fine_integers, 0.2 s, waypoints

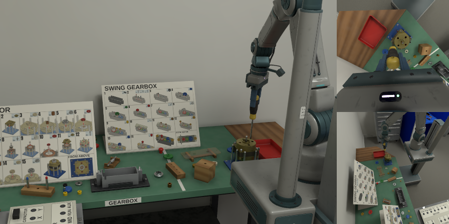R 477 10 268, 2 3 -100, -71 71 1, 31. Base. Camera -1018 715 846, 91 -21 -36, -22 -97 2
47749,984,26833,-11882,28760,283,3113,0,0,0

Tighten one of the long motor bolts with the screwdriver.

47838,1055,27325,-14485,27599,448,2191,5,0,3
